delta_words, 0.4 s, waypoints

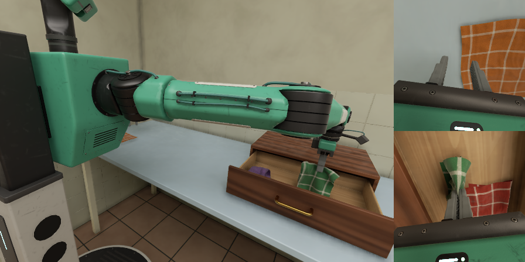R 484 330 624, 0 100 0, -57 0 -82, 2. L -440 370 1260, 0 100 0, -78 0 -63, 42. Base. Camera 462, 1 31 95, 100 -4 0

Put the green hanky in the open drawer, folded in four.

R left 41 down 48 near 58 tipaway 0 close 2 L right 0 tipaway 0 B500500500
